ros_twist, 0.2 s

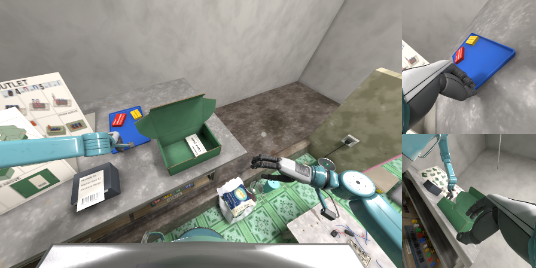R 332 -204 952, 28 61 -74, 32 67 67, 50, tips 15 14 124, 21 79 126, 4 80 125. L 476 369 869, 3 9 -100, -90 -44 -7, 0, tips 16 -41 124, 22 -53 126, 5 -55 124. Base. Head 0 50. Camera 133 0 1391, 64 0 -77, 0 -100 0

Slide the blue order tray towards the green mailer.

right_twist: {linear: {x: 0.000, y: 0.000, z: 0.000}, angular: {x: 0.00, y: 0.00, z: 0.00}}
right_gripper: {position: 0.050}
right_thumb: {thumb_x: 0.000, thumb_y: 0.000, thumb_z: 0.000}
right_index: {index_x: 0.000, index_y: 0.000, index_z: 0.000}
right_middle: {middle_x: 0.000, middle_y: 0.000, middle_z: 0.000}
left_twist: {linear: {x: -0.142, y: -0.073, z: 0.000}, angular: {x: 0.00, y: 0.00, z: 0.00}}
left_gripper: {position: 0.000}
left_thumb: {thumb_x: 0.000, thumb_y: 0.000, thumb_z: 0.000}
left_index: {index_x: 0.000, index_y: 0.000, index_z: 0.000}
left_middle: {middle_x: 0.000, middle_y: 0.000, middle_z: 0.000}
cmd_vel: {linear: {x: 0.000, y: 0.000}, angular: {z: 0.00}}
head: {pan: 0.00, tilt: 0.00}
